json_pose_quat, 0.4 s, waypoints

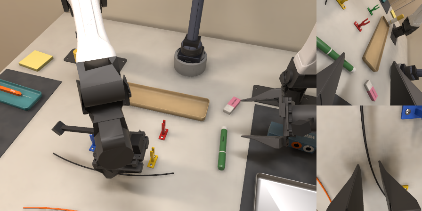R 430 -79 21, -2 14 -99, -99 -14 0, 30. L 268 187 108, -4 -93 -37, -72 -23 66, 75. Camera 742 140 604, -66 -22 -72, -31 95 -1
{"right": {"position": [0.430, -0.079, 0.021], "rotation": [0.047, -0.751, 0.656, 0.056], "gripper": 0.030}, "left": {"position": [0.268, 0.187, 0.108], "rotation": [0.523, 0.758, -0.331, 0.204], "gripper": 0.075}}

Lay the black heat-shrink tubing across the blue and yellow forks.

{"right": {"position": [0.430, -0.078, 0.013], "rotation": [0.049, -0.751, 0.656, 0.055]}}
